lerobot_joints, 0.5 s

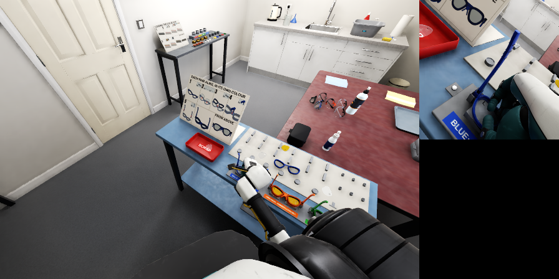R joints -15 16 108 -9 -57 53, 387 -349 19, 17 9 -98, 78 -62 8, 0, tips 18 36 106, 19 58 108, 6 44 75, -10 40 66, -21 39 60. Torso joints 462. Base. Head -23 47. Camera 62 -35 714, 63 -26 -73, -39 -92 0
{"j1.pos": -14.9, "j2.pos": 16.3, "j3.pos": 108.1, "j4.pos": -9.2, "j5.pos": -56.9, "j6.pos": 53.5, "grip.pos": 0, "thumb_x.pos": 17.7, "thumb_y.pos": 35.7, "thumb_z.pos": 106.0, "index_x.pos": 18.8, "index_y.pos": 58.1, "index_z.pos": 107.5, "middle_x.pos": 6.3, "middle_y.pos": 43.6, "middle_z.pos": 74.6, "ring_x.pos": -9.9, "ring_y.pos": 40.2, "ring_z.pos": 65.8, "little_x.pos": -21.2, "little_y.pos": 39.1, "little_z.pos": 59.6, "t1.pos": 462.4, "forward.pos": 0.0, "left.pos": 0.0, "turn_left.pos": 0.0, "pan.pos": -22.9, "tilt.pos": 47.1}

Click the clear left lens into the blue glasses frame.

{"j1.pos": -14.5, "j2.pos": 15.9, "j3.pos": 107.3, "j4.pos": -9.1, "j5.pos": -56.9, "j6.pos": 53.4, "grip.pos": 3, "thumb_x.pos": 17.5, "thumb_y.pos": 33.1, "thumb_z.pos": 107.1, "index_x.pos": 17.6, "index_y.pos": 61.1, "index_z.pos": 108.5, "middle_x.pos": 6.2, "middle_y.pos": 43.9, "middle_z.pos": 74.6, "ring_x.pos": -10.0, "ring_y.pos": 40.3, "ring_z.pos": 66.2, "little_x.pos": -20.6, "little_y.pos": 38.9, "little_z.pos": 59.4, "t1.pos": 462.2, "forward.pos": 0.0, "left.pos": -0.1, "turn_left.pos": 0.0, "pan.pos": -22.9, "tilt.pos": 47.1}
